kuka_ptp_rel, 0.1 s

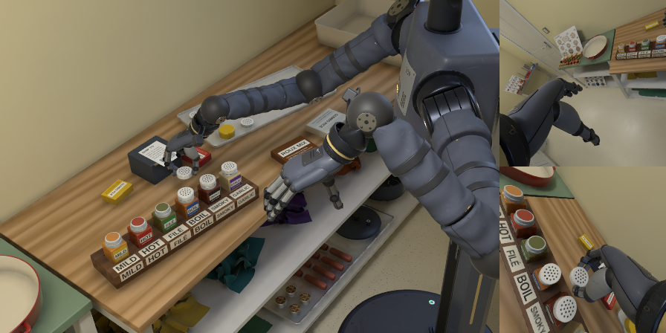R joints 49 9 -45 70 10 -79 50, 681 -91 141, -1 0 -100, 98 -21 -1, 38, tips 14 19 124, 24 72 125, 6 72 125, -10 42 56, -22 42 51. L joints -21 80 65 121 89 -98 22, 374 440 463, 0 0 -100, -100 0 0, 96, tips 15 12 123, 21 -106 124, 4 -106 125, -13 -107 122, -28 -104 102. Torso joints 807. Base. Camera 409 1328 1238, 5 -79 -61, -100 -1 -6

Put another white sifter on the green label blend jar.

R: PTP_REL {A1 2.19, A2 -3.04, A3 -0.71, A4 -5.50, A5 1.59, A6 3.81, A7 -4.08}
R: GRIP(23.0)
R: SET_ring({ring_x 0.5, ring_y 1.5, ring_z -0.6})
